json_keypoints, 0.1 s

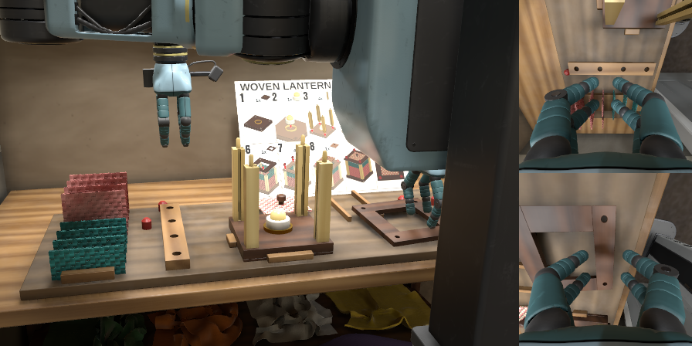R 350 -113 69, 2 0 -100, -98 -19 -2, 46, tips 19 -31 131, 19 31 131, -19 31 131, -19 -31 131. L 443 350 207, 0 0 -100, -100 -6 0, 18, tips 18 17 131, 19 -17 131, -19 -17 131, -19 16 131. Base. Camera -502 333 414, 95 -14 -28, -15 -99 0
{"right": {"points": [347.0, -113.4, 188.9, 381.8, -107.0, 69.7, 317.5, -119.2, 68.2], "thumb": [18.6, -30.6, 130.9], "index": [18.6, 31.1, 131.0], "middle": [-18.6, 31.1, 131.0], "ring": [-18.6, -31.1, 131.0]}, "left": {"points": [442.4, 350.1, 326.9, 424.2, 348.3, 206.9, 461.8, 350.7, 207.0], "thumb": [18.5, 17.2, 131.0], "index": [18.6, -16.7, 130.9], "middle": [-18.6, -16.7, 130.9], "ring": [-18.6, 16.4, 130.8]}, "base": [0.0, 0.0, 0.000]}

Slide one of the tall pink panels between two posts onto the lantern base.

{"right": {"thumb": [18.6, -31.2, 130.9], "index": [18.6, 31.4, 131.1], "middle": [-18.6, 31.5, 131.1], "ring": [-18.6, -31.5, 131.1]}, "left": {"points": [440.2, 421.9, 305.4, 421.4, 421.1, 185.3, 459.8, 423.6, 185.5], "thumb": [18.5, 17.6, 131.2], "index": [18.6, -17.4, 131.0], "middle": [-18.6, -17.4, 131.0], "ring": [-18.6, 17.2, 130.9]}}
